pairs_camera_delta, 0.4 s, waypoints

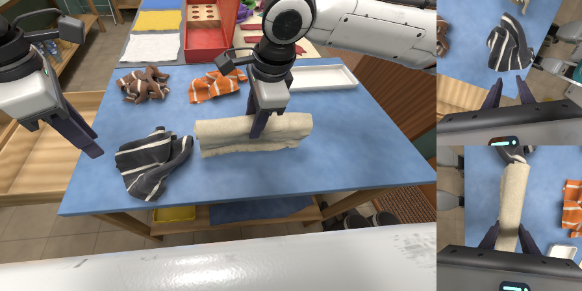R 88 -54 465, -1 47 88, -10 -88 47, 49. L -257 -5 364, 0 56 83, 57 68 -46, 39. Base. Head -5 56. Camera 1252, 0 -56 -83

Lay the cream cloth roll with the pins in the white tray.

R: position x=+9 y=-5 z=+2 rotation rx=+0.5 ry=+0.0 rz=+0.0 grip=-3 | L: position x=+0 y=+0 z=+0 | base forward=+0 left=+0 turn_left=+0.0
